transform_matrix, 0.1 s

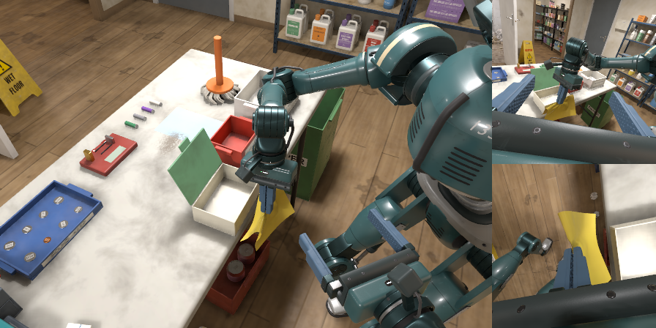R 437 -89 904, 7 22 -97, 74 -67 -10, 2. L 409 125 1097, 6 -100 -7, -100 -6 0, 110. Camera 649 379 1564, -23 -66 -72, -95 32 1
right matrix: 0.674 0.735 0.071 0.437 0.709 -0.671 0.216 -0.089 0.207 -0.095 -0.974 0.904; gripper: 0.002
left matrix: 0.006 -0.998 0.059 0.409 -0.069 -0.060 -0.996 0.125 0.998 0.001 -0.069 1.097; gripper: 0.110

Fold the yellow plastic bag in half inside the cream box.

right matrix: 0.675 0.737 0.034 0.403 0.715 -0.664 0.219 -0.119 0.184 -0.123 -0.975 0.893; gripper: 0.000
left matrix: 0.005 -0.998 0.060 0.409 -0.070 -0.060 -0.996 0.125 0.998 0.001 -0.070 1.098
